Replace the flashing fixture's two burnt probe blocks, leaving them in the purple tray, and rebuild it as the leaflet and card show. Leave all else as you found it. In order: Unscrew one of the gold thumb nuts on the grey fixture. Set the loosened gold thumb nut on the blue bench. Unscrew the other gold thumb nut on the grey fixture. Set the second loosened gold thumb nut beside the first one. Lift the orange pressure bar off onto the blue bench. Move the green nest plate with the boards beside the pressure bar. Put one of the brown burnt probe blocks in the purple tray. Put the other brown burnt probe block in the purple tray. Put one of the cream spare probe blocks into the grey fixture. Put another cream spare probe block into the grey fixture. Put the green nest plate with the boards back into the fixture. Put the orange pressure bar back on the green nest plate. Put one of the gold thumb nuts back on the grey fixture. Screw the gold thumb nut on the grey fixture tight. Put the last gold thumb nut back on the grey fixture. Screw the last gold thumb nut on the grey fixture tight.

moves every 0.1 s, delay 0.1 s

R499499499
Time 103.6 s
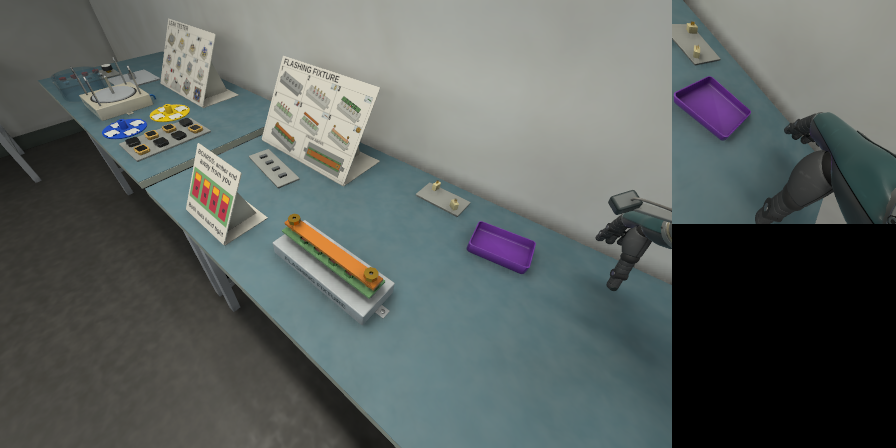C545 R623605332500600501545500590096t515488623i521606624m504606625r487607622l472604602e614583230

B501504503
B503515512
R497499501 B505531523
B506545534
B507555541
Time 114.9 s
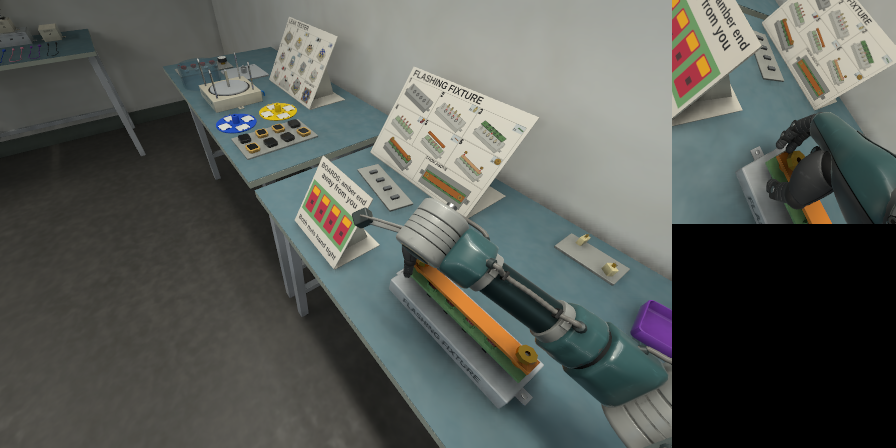C545 R537620340500600500538500593041t515520625i524574626m507578626r491540566l479539560e591593265

R506500481m499491498
R519500482
R531501485
R531502494
R521502504m499503501
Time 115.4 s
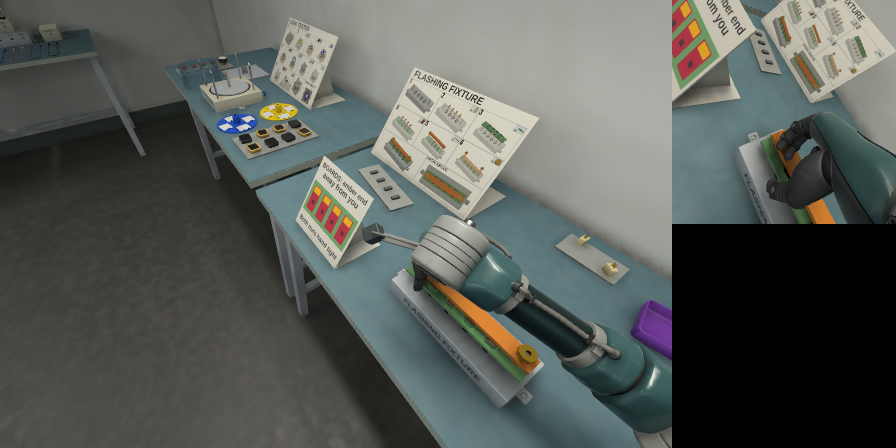C545 R543619333500600500537500593034t515520625i524571625m507567624r491540566l479539560e598593259

R512502512m500504501
R506501516i501505501m500504501
R497500516i501507501
R487500515i501507500
R477499513m500501500e486498518
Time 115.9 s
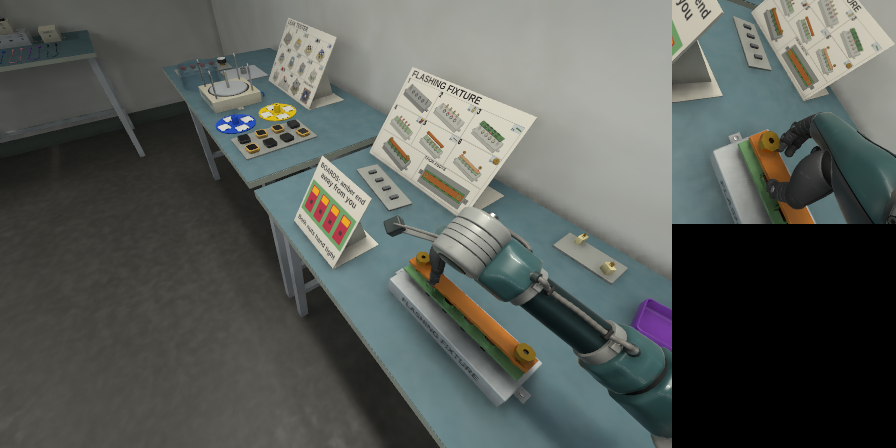C545 R549620339500600500538500592038t515520625i523573626m506573625r491540566l479539560e596592260

R472499510i502501500
R480498505i502497500
Ri500497500
Ri499497500m501494499
R498500498m500493499
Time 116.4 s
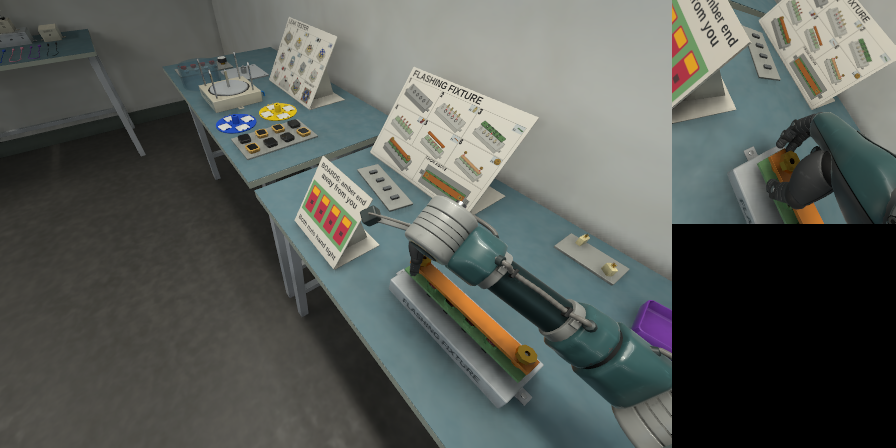C545 R542620342500600500538500593042t515520625i524575625m506578626r491540566l479539560e592591264

R496500498
R491499497m500491498
R486498494
R486498490m500489497
R490499485m499489497
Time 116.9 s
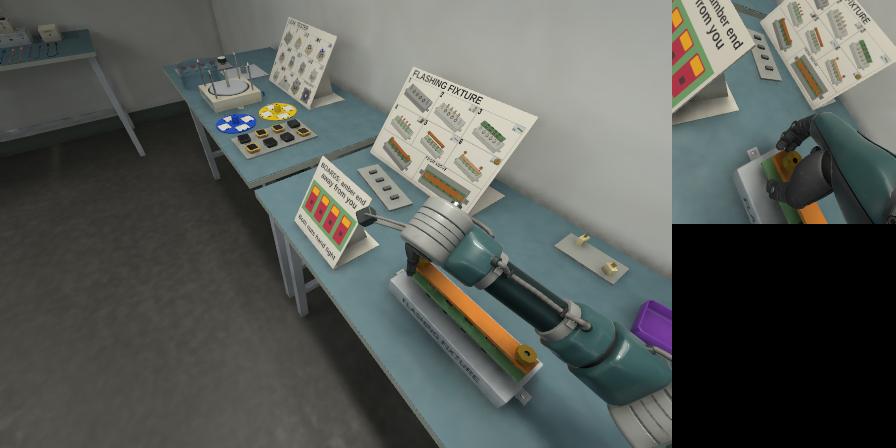C545 R538619341500600500538500593040t515520625i524574626m507577626r491540566l479539560e591592265

R498499482m499490497
R506500481
R519500483
R529501486m499500501
R528502494m499504502e519495481
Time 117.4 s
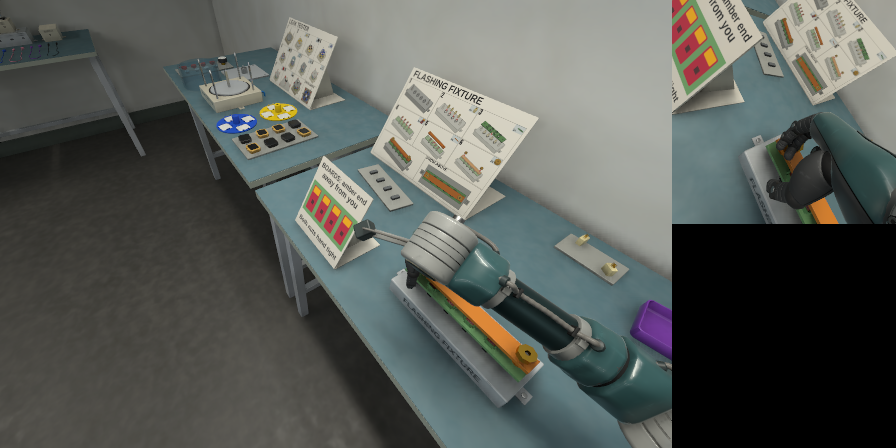C545 R542619334500600500537500593034t515520625i524573625m507566623r491540566l479539560e597593259

R521501503m499505502
R512501511m500506501
R504500515i500503500
R495499515
R487499514i501502500
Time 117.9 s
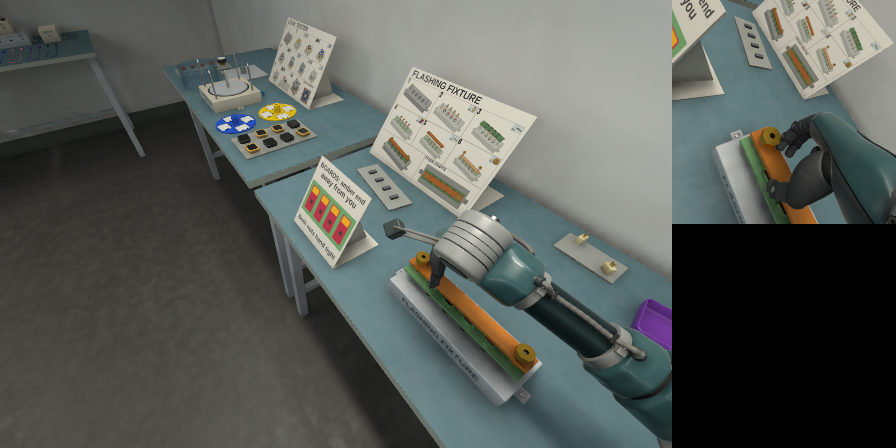C545 R550620337500600499538501593038t515520625i523574625m506573625r491540566l479539560e598591258

R478499512
R472499509i501496500
R474499503i501494500
R479500497i500497500
R487500490m500493499
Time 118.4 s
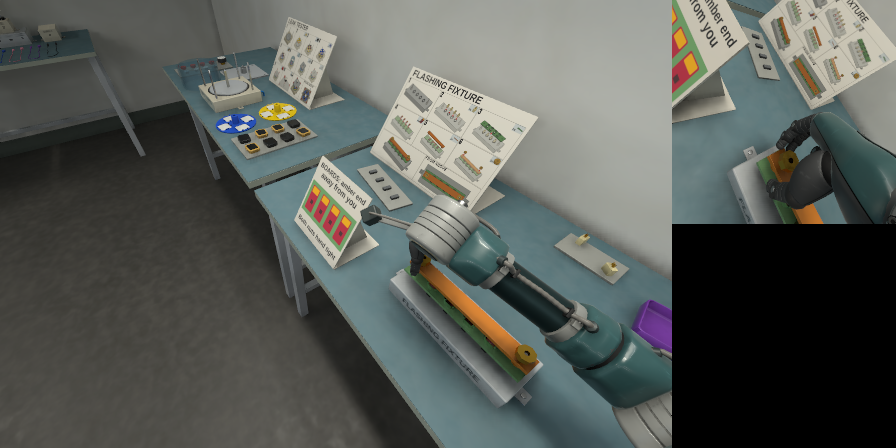C545 R540619342500600500538500593041t515520625i524574626m506579626r491540566l479539560e592592265

R493500486m500493499
R499500483
R506500482m499497500e511499489
R519501482e518497482
R530501485
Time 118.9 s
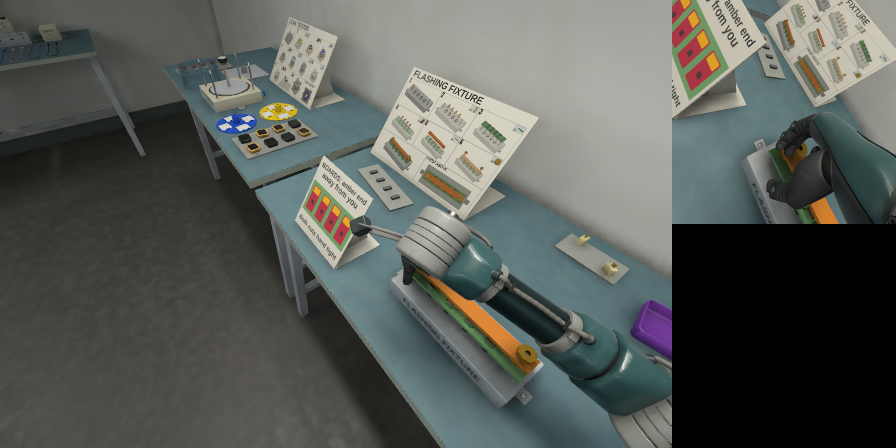C545 R539619335500600500537500593036t515520625i524573626m507568624r491540566l479539560e595593261

R528502494m499505501
R519501503m500504501
R511501511i500504500
R505500515
R496499515i500504500m500501500
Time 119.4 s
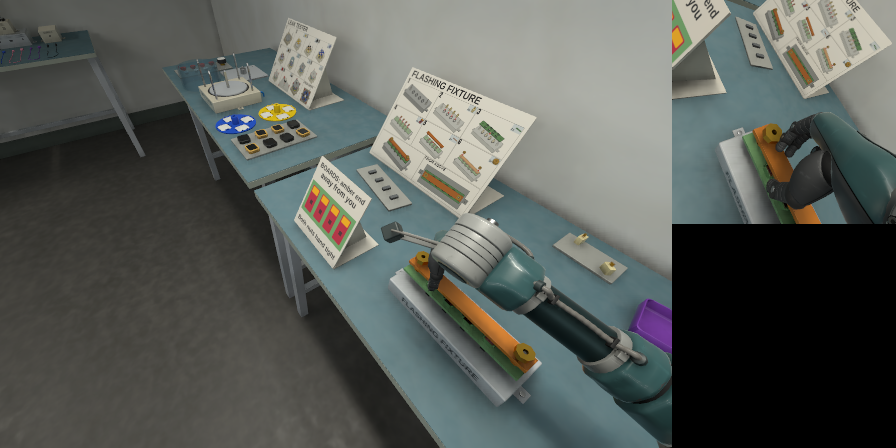C545 R549620336500600500538500593037t515520625i523572625m506572626r491540566l479539560e599591257

R486499514
R477499512
R474499510i501496500
R489499508i500494500
R505499506m501495499
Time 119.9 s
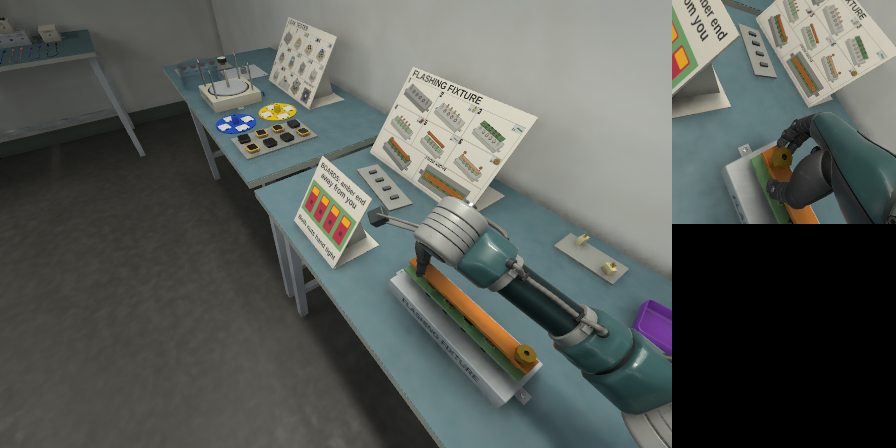C545 R542619342500600500538500593041t515520625i524575625m506577626r491540566l479539560e592592264

R511499503
hold
hold
Rm500501500
hold
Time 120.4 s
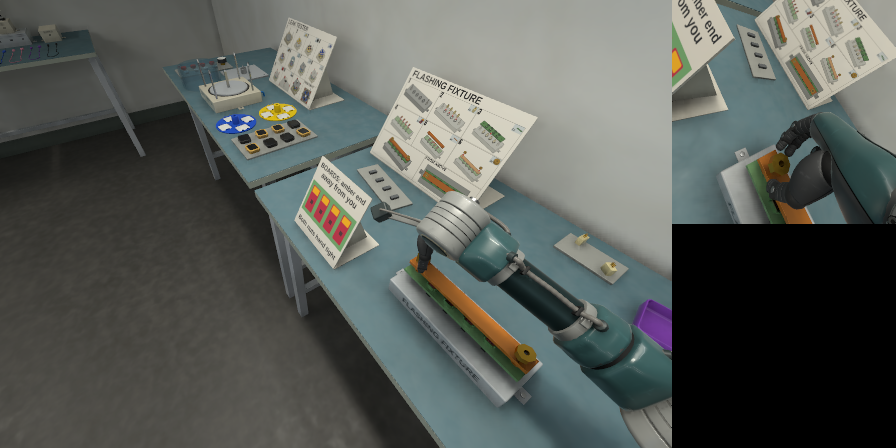C545 R545619344500600500538500593038t515520625i524573625m507573625r491540566l479539560e594591264

hold
Rt500506500i500495500m500495500
hold
Rt500506500i500495500m500495500
Rt500505500i500495500m500495500
Rt500505500i500495500m500497500
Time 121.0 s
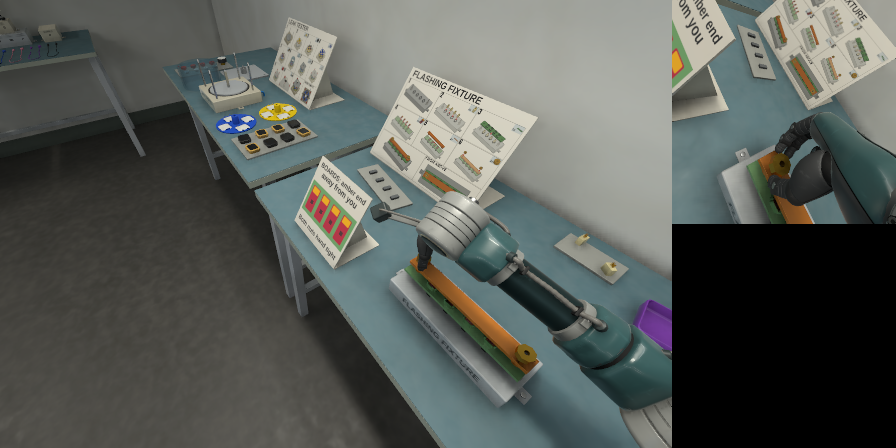C545 R545619344500600500538500593027t515526625i524568626m507569626r491540566l479539560e594591263

Rt500505500i500499500m499500500
Rt500503499i500498499m499497499
Rt501508498i499495499m500494498r500501498l500500498
Rt501513496i499492498m500491497r500500497
Rt501514496l501500497
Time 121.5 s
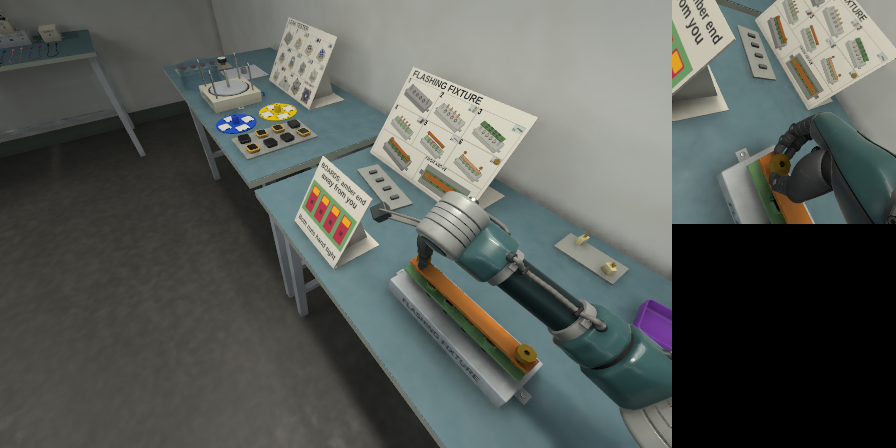C545 R545619344500600500538500593023t515529625i524566625m506568626r490540565l479539559e594591263

R498496499t501515496i499492498m500491497r500500497e503495501
R498491499r500500497l501501498
R500488498l500500498
R502487496500501499500r499500497l500500498
R508489491500503499500
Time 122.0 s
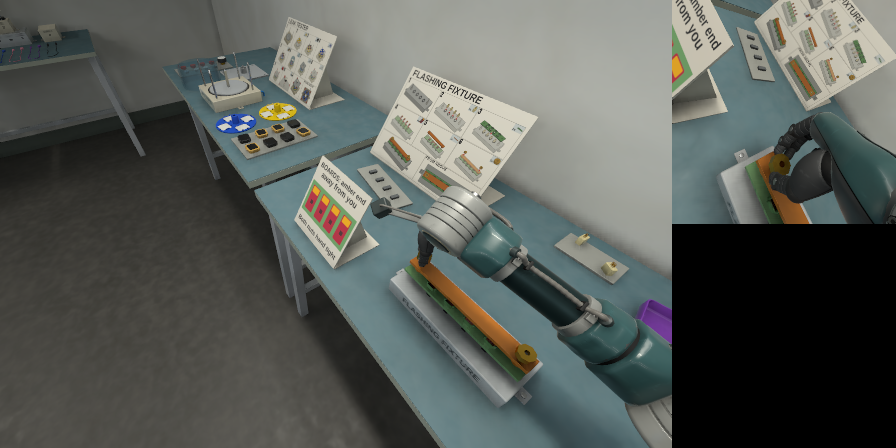C545 R546616343500600500538500593021t515529625i524565625m507567625r491540560l479540555e595588264

R513490485500504500500r500501497l500501498
R520492479500506500500
R525494473500508500500
R531495467500510500500r499501499l500501498
R536496462500511500500e524496464
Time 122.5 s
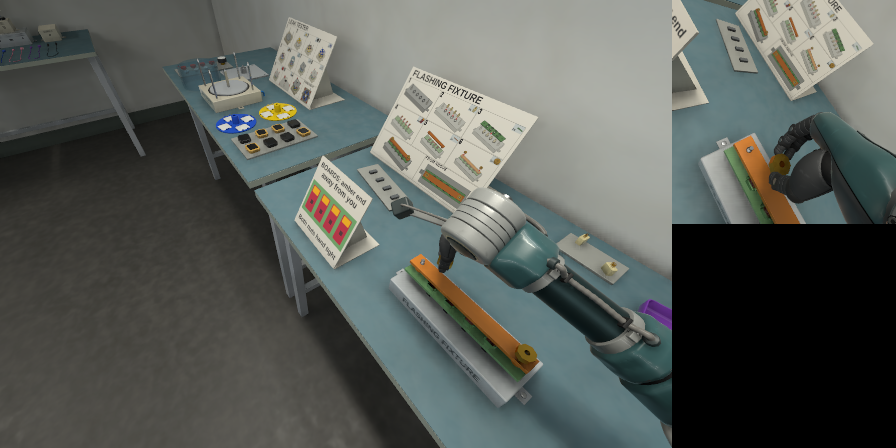C545 R554612335500600500546500589021t515529625i524565625m507567625r491541557l479540553e600588257

R538497460500512499500e525495459
R539500459499512499500r500501499e523495456
R539501459499512500500e521494452
R539503458499512500500e519492449
R539505458499512499500e517490446
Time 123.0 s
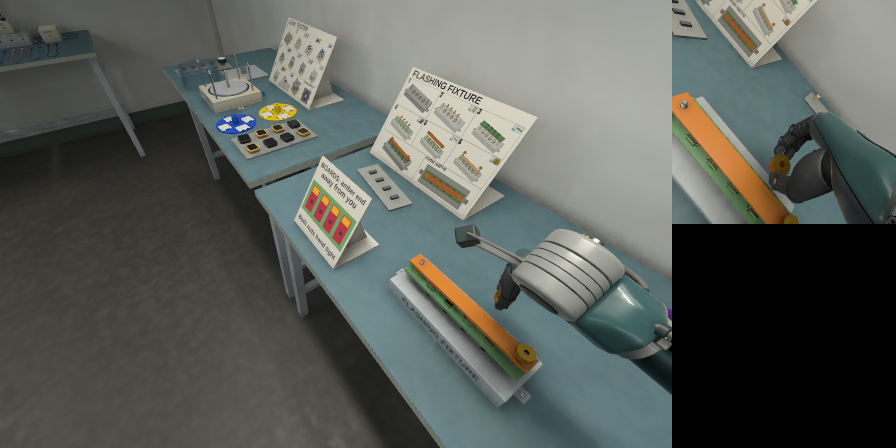C545 R576611312500600501565500576021t515529625i524565625m507567625r490542556l478541551e614585230

R539508459499512499500e514487444
R536516462500511500500e509485444
R533526465500510500500
R528536470499509499500
R522542476499507499500
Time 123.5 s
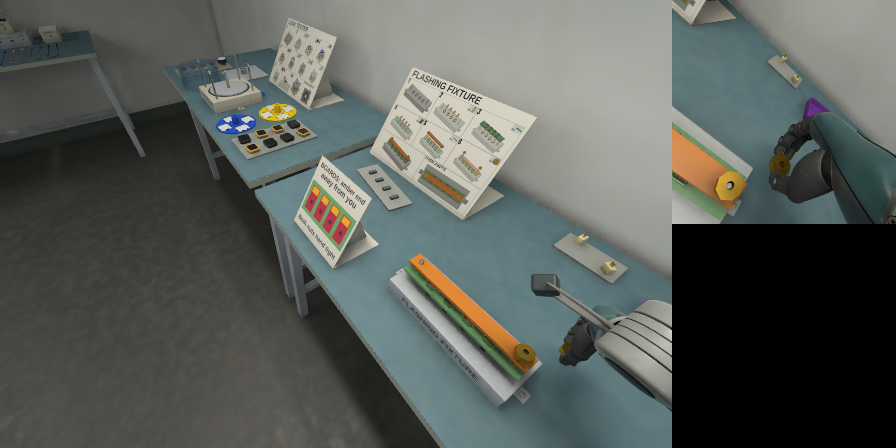C545 R594619294500600500578500562021t515529625i524565625m507567625r490542556l478541551e618580207

R515543482500505499500
R510541488500503500500
R505533493500502500500
R501521497
R498510499
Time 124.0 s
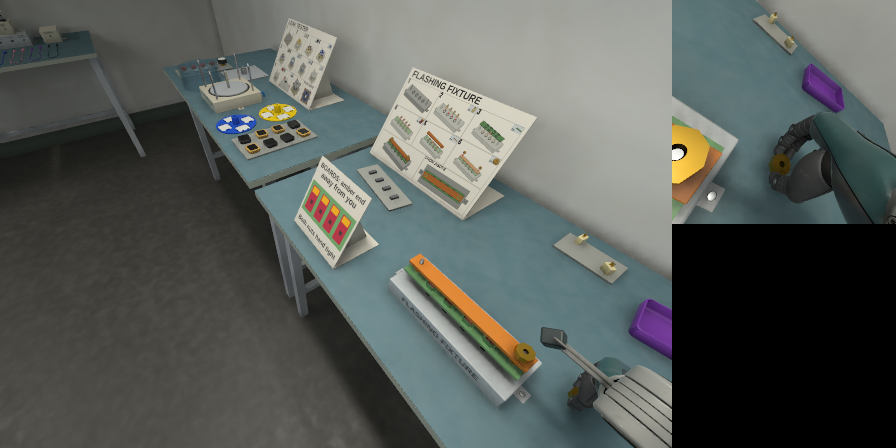C545 R602641285500600499584500555021t515529625i524565625m507567625r490542556l478541551e616581196

R498503500
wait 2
Rt500507498i499497499m500496499
Rt499500500i500499500m500499500
Rt500499500i500501500m500501500
Rt500499500i500502500m500502500
Rt500498500i500502500m500502500
Rt500498500i500503500m500503500
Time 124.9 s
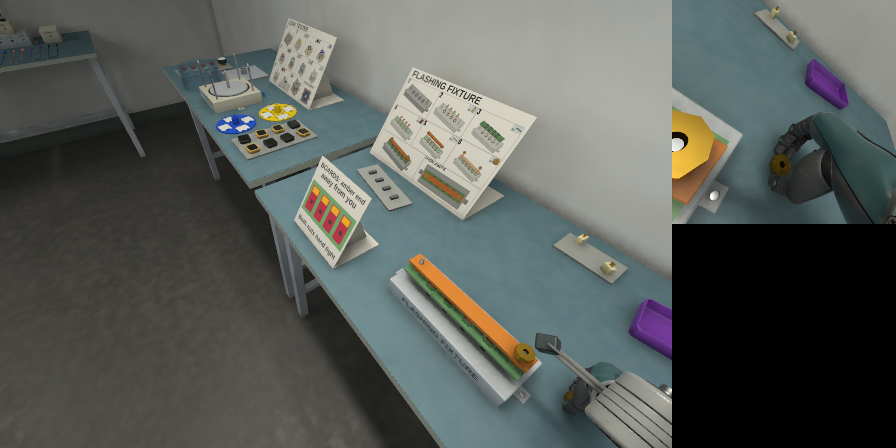C545 R602643285500600499583500555026t515527625i524567626m507569626r490542556l478541551e616581197

Rt500492500i500508500m500508500r500500503l500500502
Rt500491500i500509500r500499504l500499503
Rr500497505l501498506
Rr500499506
Rl500500503
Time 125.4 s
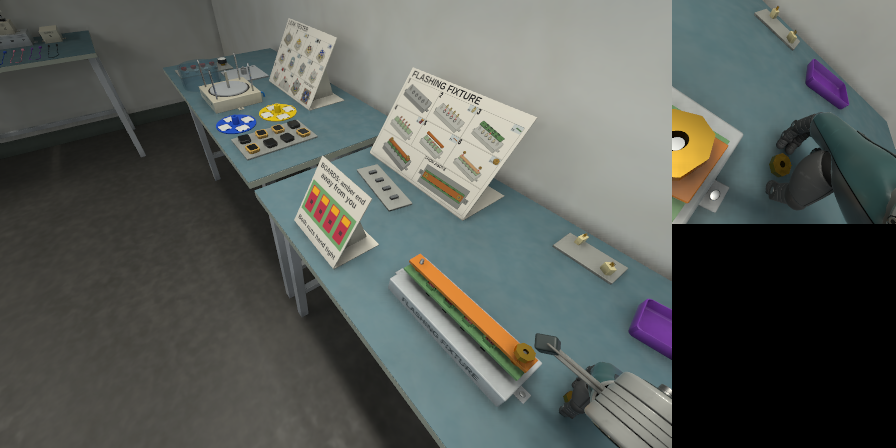C545 R602643285500600500583500555044t515518625i524576626m507577626r490540561l479540556e616581197

Rr500501503l500500502
R499496500r500500502l500500502
R499490500500499500500
R497484501500496500500
R494481502500493500500
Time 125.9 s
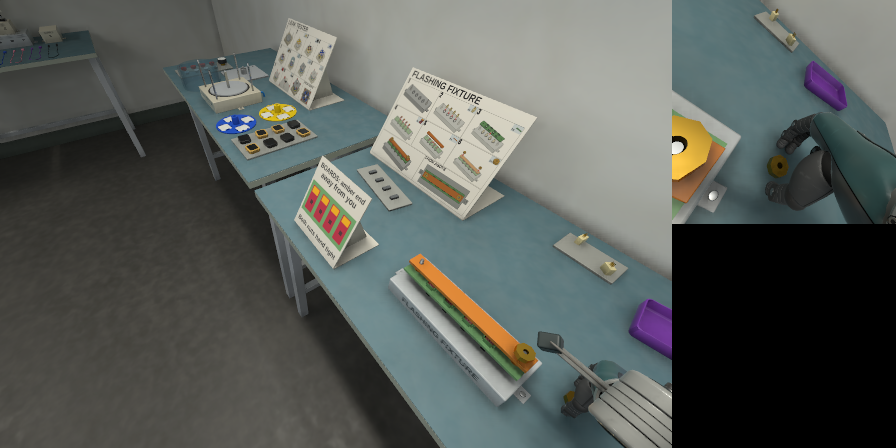C545 R602639285500600499582500557045t515517625i524576626m507577626r490540566l478539559e616580196

R492481503500488500500
R490482504500484500500
R489482504501481500500
R487482505501480500500
R487483504500480500500
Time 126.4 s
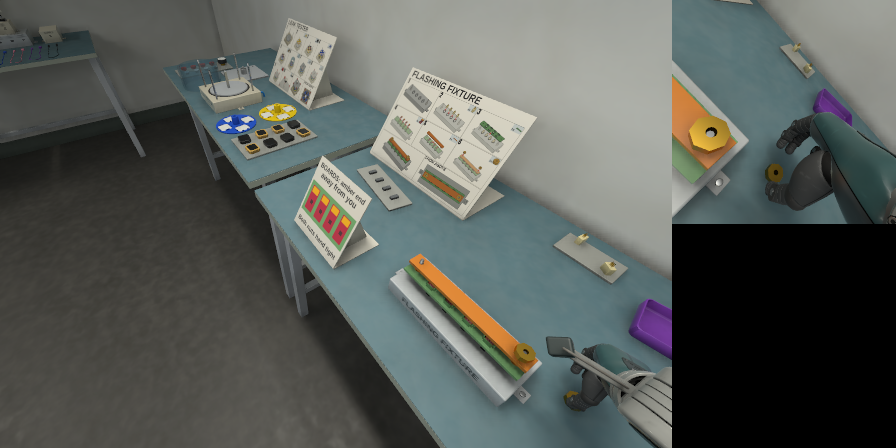C545 R597630287501600500562500578045t515517625i524576626m507577626r490540566l478539559e617574193

R487483505500480500500
R488483505500480500500
R488483505500480500500
R488484505500480500500
R487485505500481501500
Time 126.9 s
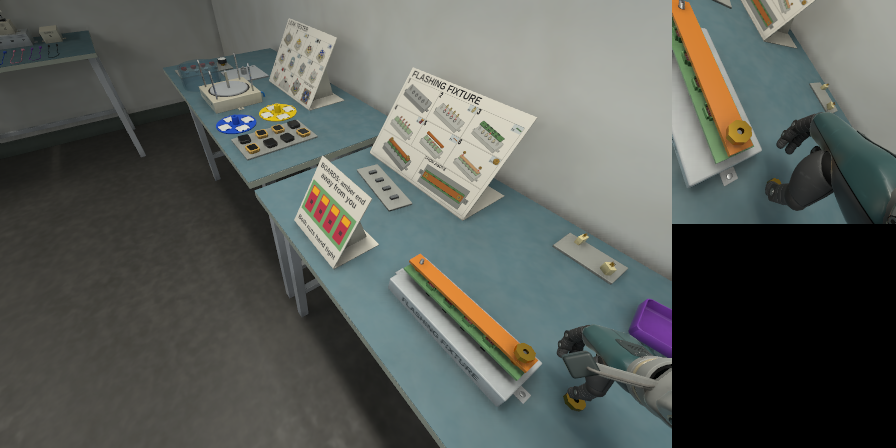C545 R591621290501600500530500595045t515517625i524576626m507577626r490540566l478539559e618569191

R487485505500481501500
R487486505500480500500
R487487504500480500500
R487489504500480500500
R488490505500480500500e502496505
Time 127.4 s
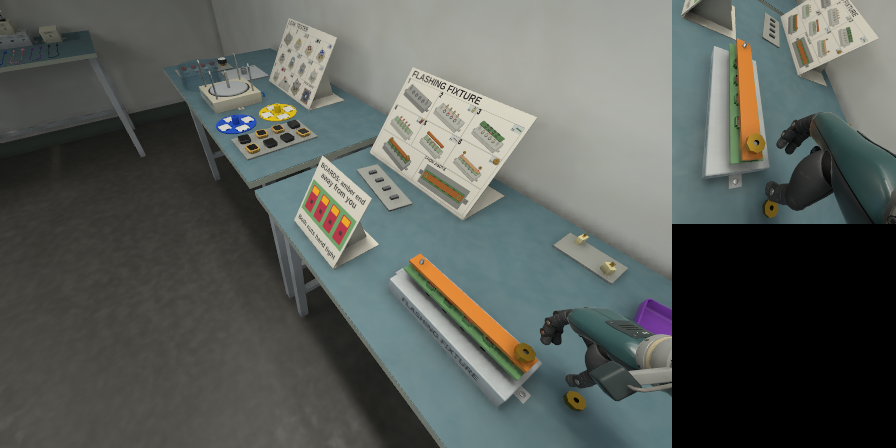C545 R585615293501600500494500600045t515517625i524576626m507577626r490540566l478539559e618568192

R488492505500480501500
R488495505500480501500
R487498504500480500500
R487500504501481500500
R488503504500482500500
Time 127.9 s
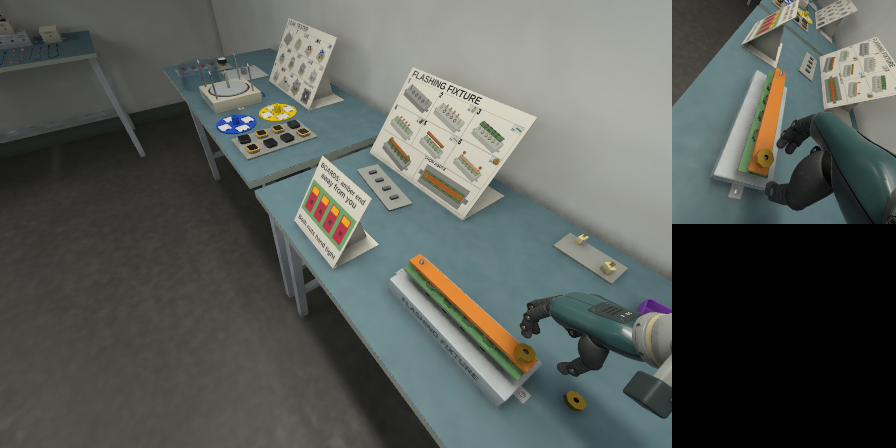C545 R580612295500600500462500592045t515517625i524576626m507577626r490540566l478539559e619568197

R490507503500486500500
R493511502500491500500
R496515501500495500500
R498518500
R499516499
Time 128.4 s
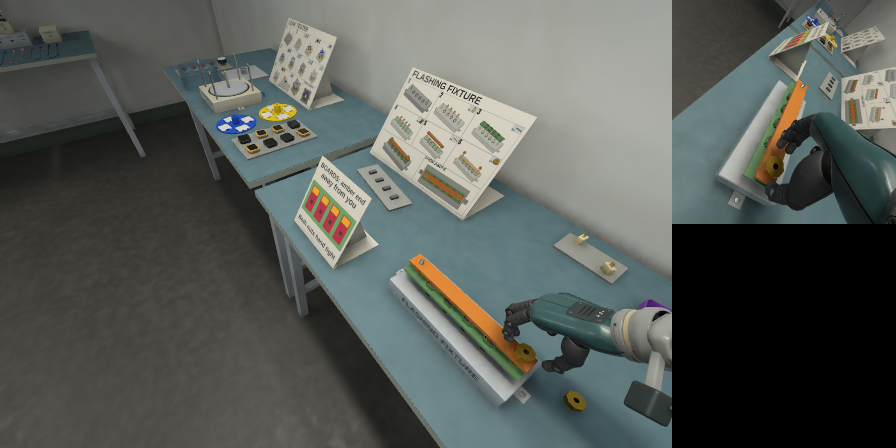C545 R577618297500600500445500584045t515517625i524576626m507577626r490540566l478539559e619572201

R498508499500500500500
hold
hold
hold
R497499490
R495498481
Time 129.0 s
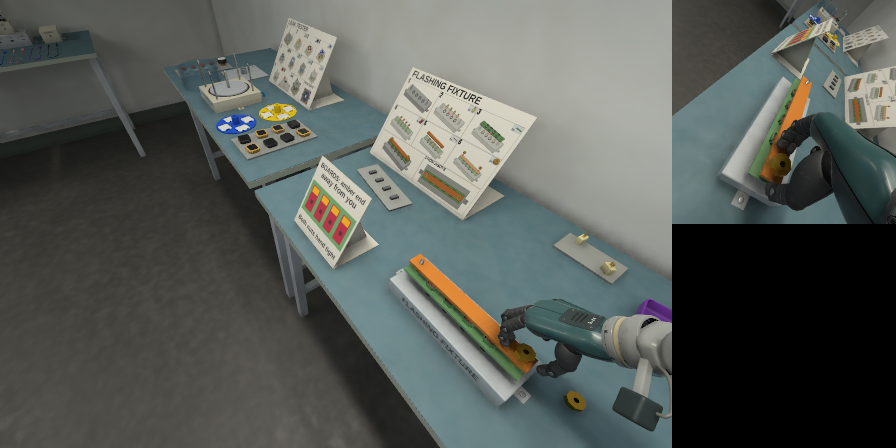C545 R576621295500600500445500583045t515517625i524576626m507577626r490540566l478539559e619573199

R494498479
R495499483m499498499
R500500486m499495499
R505500487
R512500489m499493499
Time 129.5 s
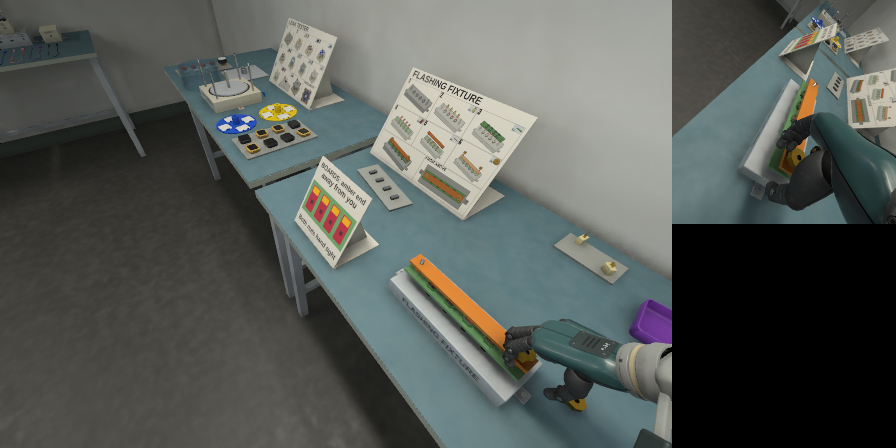C545 R576621287500600500445500583047t515517625i524576626m507581626r490540566l478539559e618567191

R519500494m499492498
R526500506m498491498
R530500518
R522501523
R509501521i499503500m500502501
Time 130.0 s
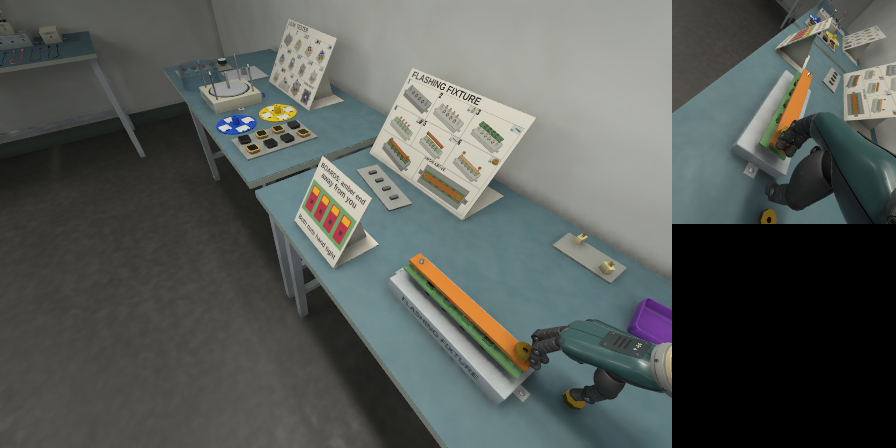C545 R587621290500600501445499583040t515517625i524571625m506572624r490540566l478539559e618568192

R497501519i499506501m501504501
R489500516i500507501
R482499508i501508501
R478499499i501507500m500501500
R475499489
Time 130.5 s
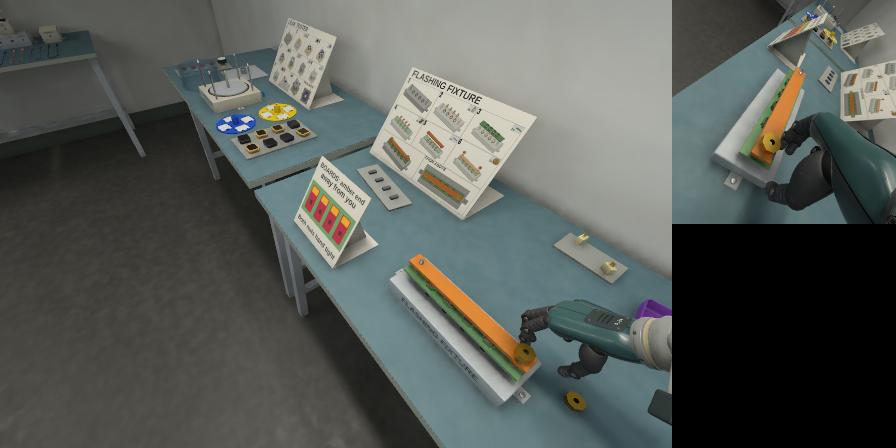C545 R583621296500600500445500584044t515517625i522578626m506576625r490540566l478539559e618572197

R474500484
R481500483i501498499
R488500484i500497500
R499500485i500497500m500494499
R506500486i500497500
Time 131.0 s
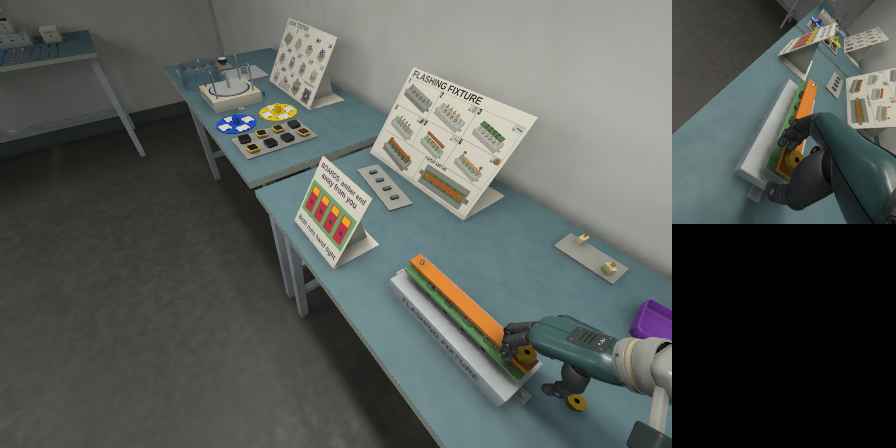C545 R575621288500600501445500583047t515517625i524578625m507581626r490540566l478539559e618569192

R513500490m500493499
R518500495i500499500m499492499
R526500506m498492499
R530500517m498495499
R522501522m498501501
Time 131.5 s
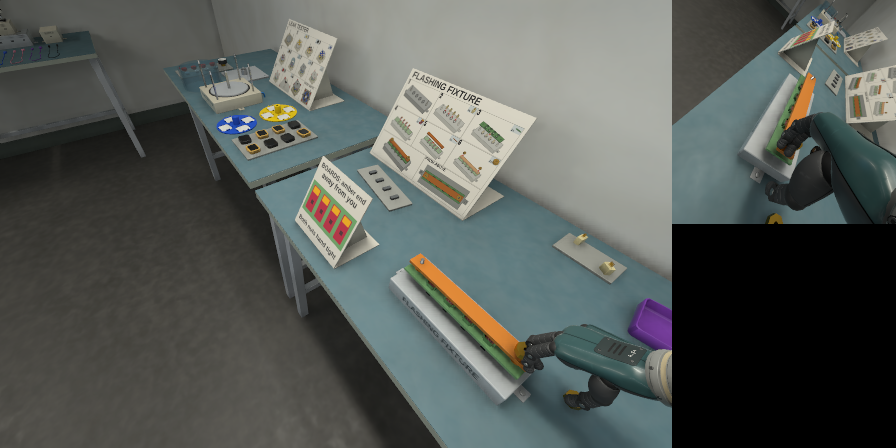C545 R585620288500600501444499583040t515517625i524573625m506571624r490540566l478539559e618567190

R509501521m499503501
R497500519i500506501m500504501
R489500516i500508501
R482500508i501509501m501503500e501504511
R478499500
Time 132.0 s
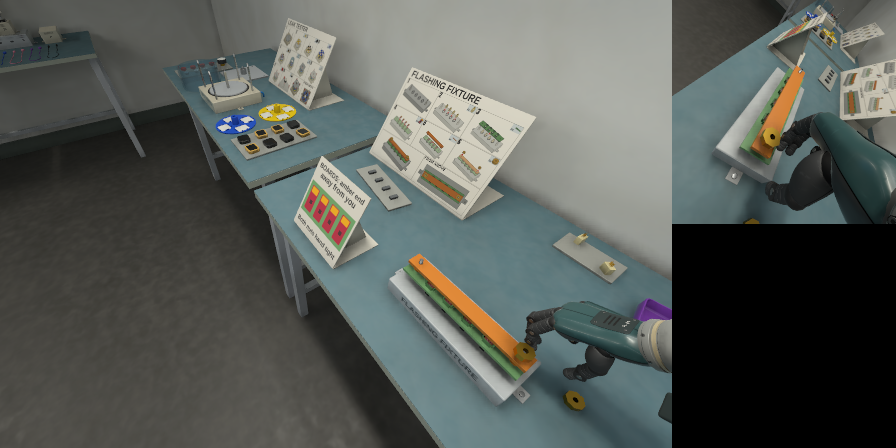C545 R584621296500600500445500584043t515517625i522575625m506576625r490540566l478539559e618571197

R475499490i502505501m500501500
R474499484
R481499483i501498500
R489500484i500496499
R499500485m500494499
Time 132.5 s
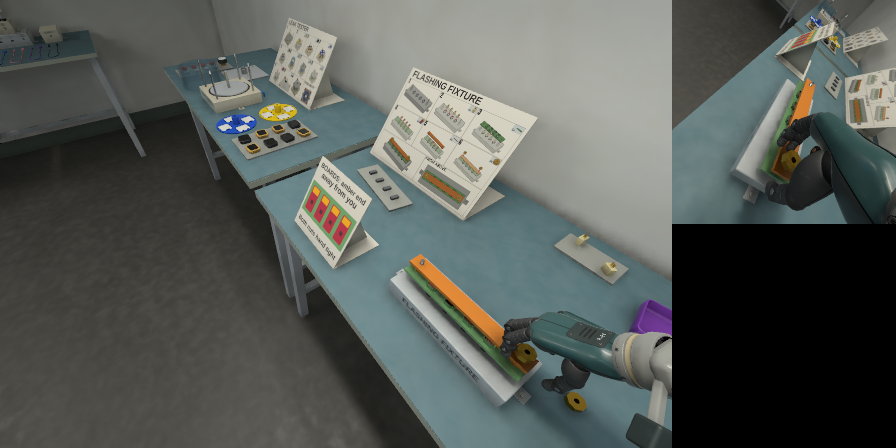C545 R575620289500600501445500584048t515517625i524579626m506581626r490540566l478539559e619569194

R505500487m500493499
R512500490m500492499
R519500495m499491498
R526500506
R530500517m498496499
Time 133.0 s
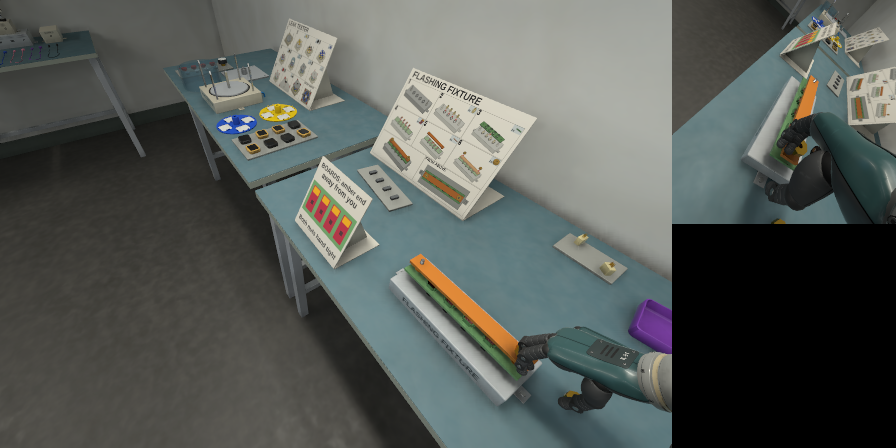C545 R582620286500600501444499583042t515517625i524577625m507571624r490540566l478539559e618565189

R521501522m498502501
R509501521m499503501
R497501519i499506501m500504501
R489500517i499508501m501504501
R482500509i500509501
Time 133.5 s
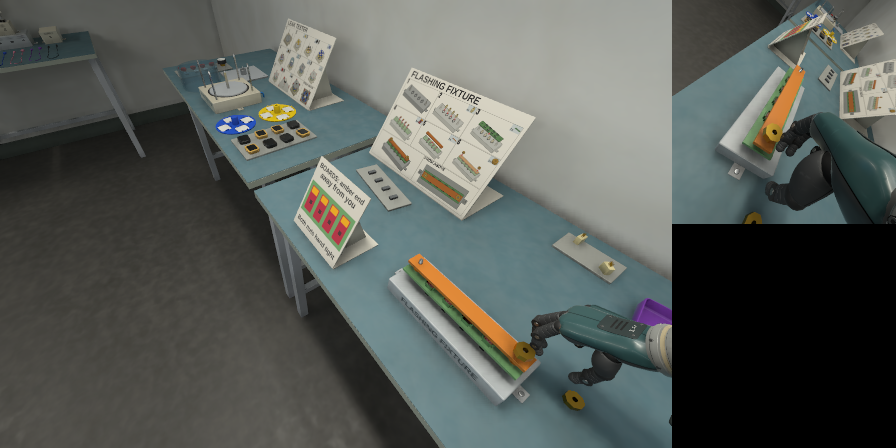C545 R586620294500600500445500584041t515517625i523571625m506574625r490540566l478539559e618570195

R478500499i501508501
R475499490
R475499485
R484499489i501497500
Ri500496499
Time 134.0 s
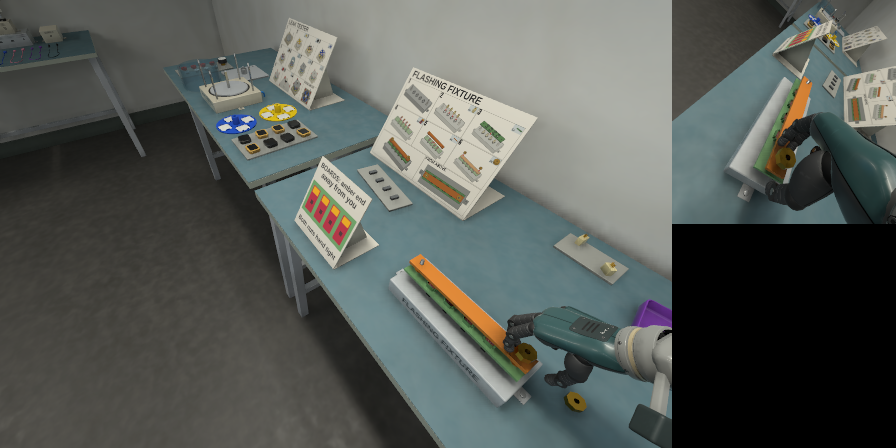C545 R576620292500600501445500584048t515517625i524581626m506581626r490540566l478539559e619571196

Rm500495499
Ri500498500m500494499
R499500499i500499500m500493498
R497500494m500493498
R496499488m500492498
R500499485m500491498
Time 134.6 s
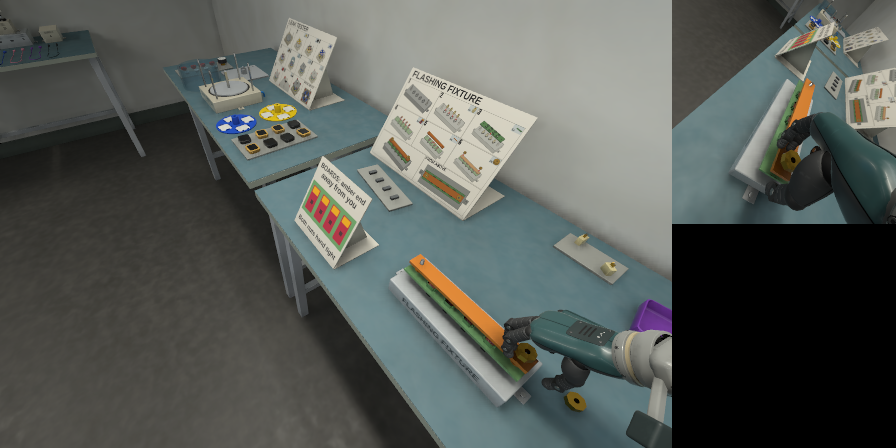C545 R575620290500600500445500583046t515517625i524576625m506580625r490540566l478539559e618570194

R506499486
R513499490m499491498
R519499496m499494499
R526500507
R530501517
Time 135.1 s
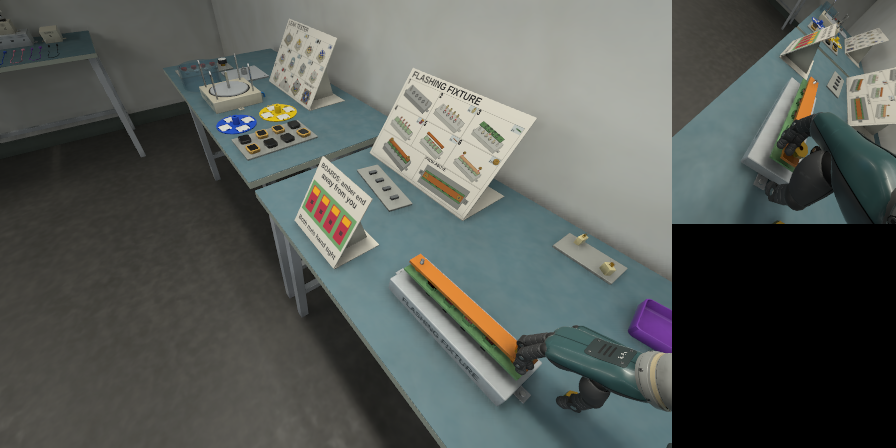C545 R579620285500600500444500583042t515517625i524576625m508572624r490540566l478539559e618566189

R521502522m498504502
R509502521m499505502
R497501519i500505501m500505501
R489500515i500506501m501504501e502507516
R483499508
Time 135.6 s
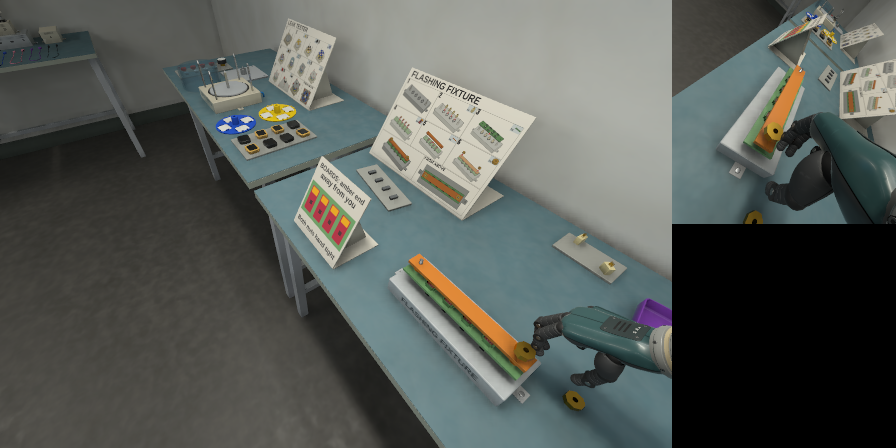C545 R587620294500600500445500584042t515517625i523574625m506574625r490540566l478539559e618570195

R479498499i501504500
R477499490m500501500
R477500485i501498500
R482500484i500496500
R490500485i500497500m500495499
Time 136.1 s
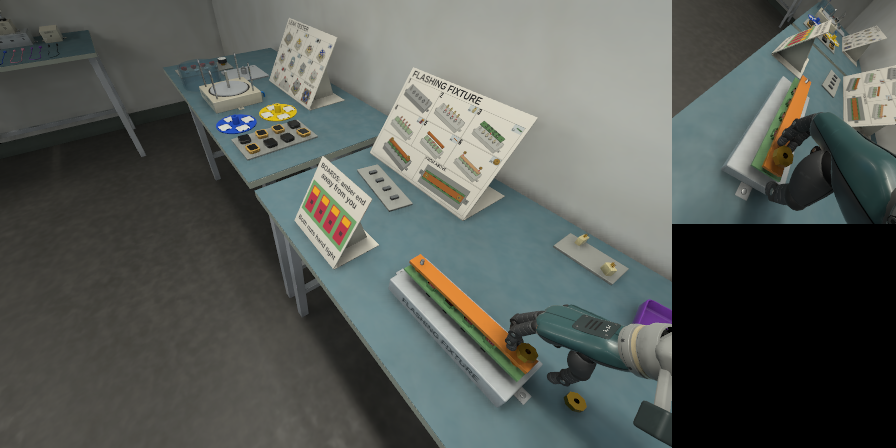C545 R577620292500600500445500584048t515517625i524580626m506581626r490540566l478539559e619570196

R499500486m500495499
R506500487i500499500m500494499
R513499491
R519499496m499496499
R525500507
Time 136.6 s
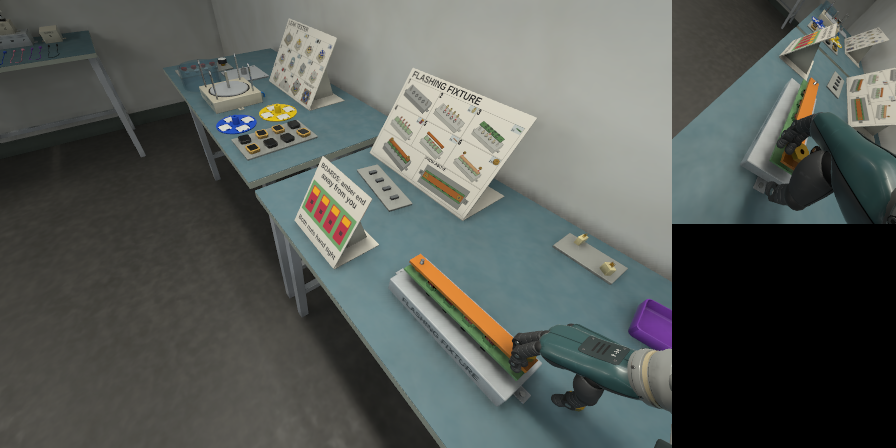C545 R577620286500600500445500583044t515517625i524577626m508576625r490540566l478539559e618566190

R530501517
R521502522m498504501
R509501521m498504501
R496500519m500503501
R488500515i500506501
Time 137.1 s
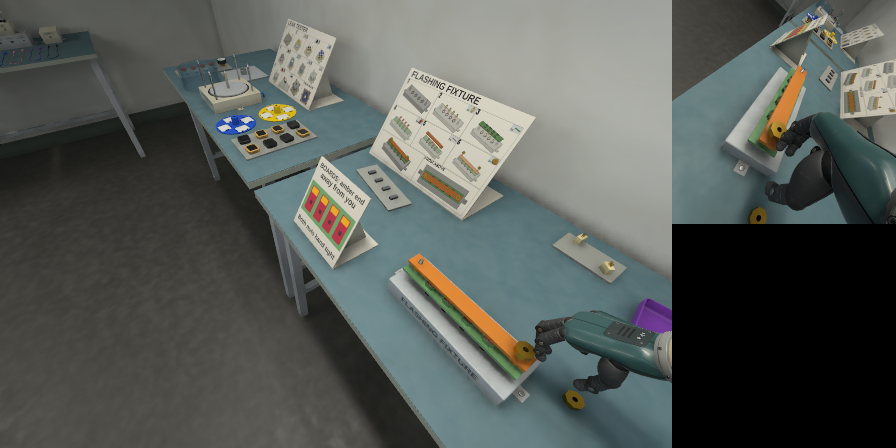C545 R587620292500600500445500583041t515517625i523572625m506574625r490540566l478539559e618568193

R483499507i500505500
R480499499
R477499491
R477499488i501497500
R487499498i501496500
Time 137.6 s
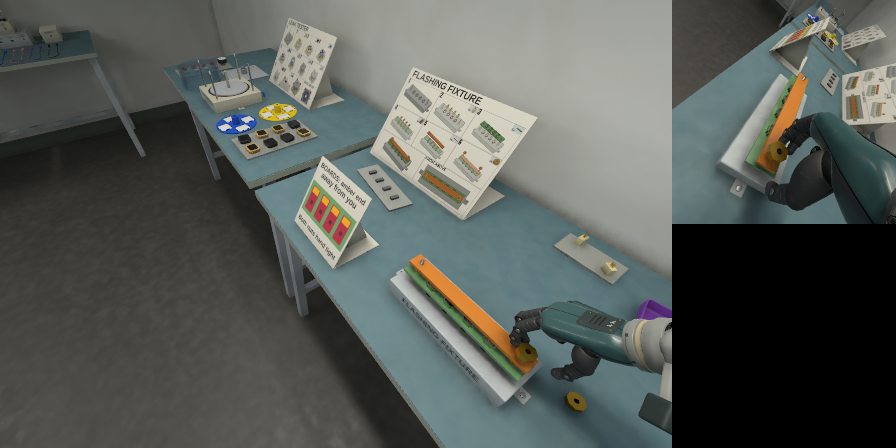C545 R578620293500600500445500584047t515517625i523580625m506578626r490540566l478539559e619571196

R497499510i500497500
R501499512m500497499
Rm500499500
hold
Rm500501500
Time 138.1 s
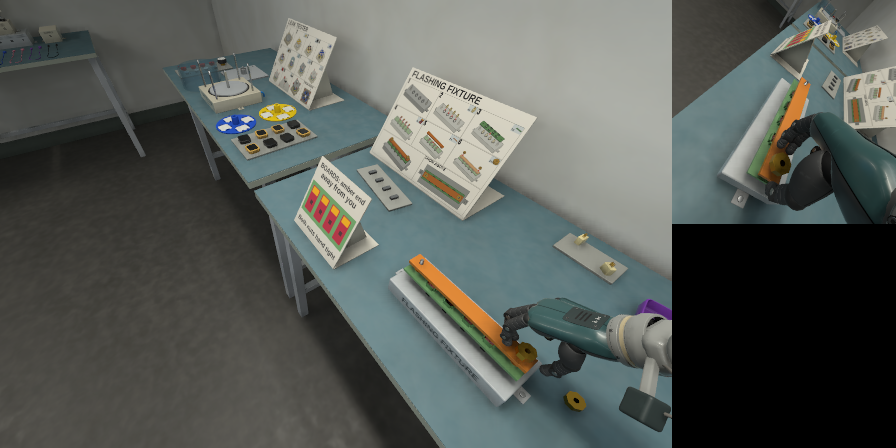C545 R577620296500600500445500584044t515517625i524577625m506576625r490540566l478539559e619573200

R499499500t500503500i500497500m500497500
Rt500506500i500495500m500495500
Ri500495500
Rt500505500i500495500m500495500
Rt500505500i500495500m500495500
